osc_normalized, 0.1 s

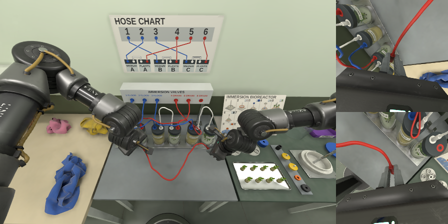R 443 -211 208, 34 22 -92, 80 -57 16, 12. L 448 141 246, 39 -1 -92, -68 67 -30, 12. Base. Head 0 45. Camera 132 1 782, 71 0 -70, 0 -100 0

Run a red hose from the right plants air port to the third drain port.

[-0.003, 0.000, 0.000, -0.001, 0.000, -0.006, 0.93, 0.002, -0.004, -0.002, 0.000, 0.000, 0.000, 0.87, 0.000, 0.000, -0.055, 0.000, 0.000]
